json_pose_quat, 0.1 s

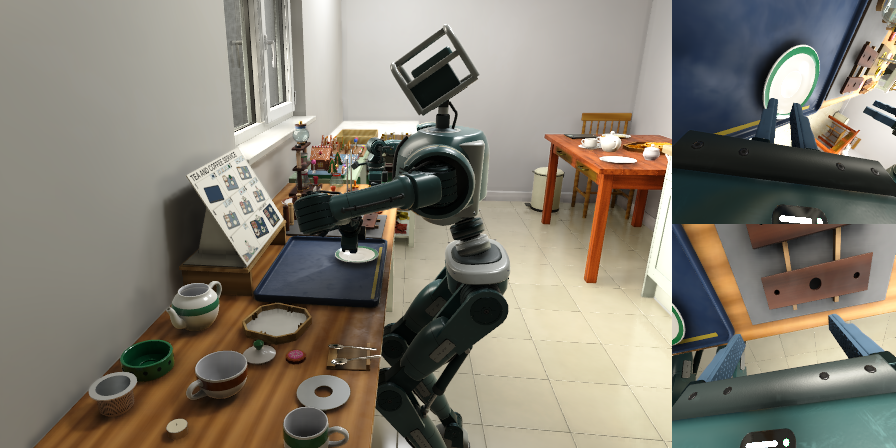R 240 -421 872, 0 0 -100, 0 -100 0, 110. L 286 -53 825, 0 -67 -74, -1 -74 67, 18. Base. Camera 119 1418 1411, 14 -94 -33, -99 -14 -2
{"right": {"position": [0.240, -0.421, 0.872], "rotation": [0.000, -1.000, 0.000, 0.000], "gripper": 0.110}, "left": {"position": [0.286, -0.053, 0.825], "rotation": [0.360, 0.933, -0.004, 0.000], "gripper": 0.018}, "base": [0.000, 0.000, 0.000]}

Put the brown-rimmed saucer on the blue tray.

{"left": {"position": [0.286, -0.054, 0.826], "rotation": [0.361, 0.933, -0.004, -0.001]}}
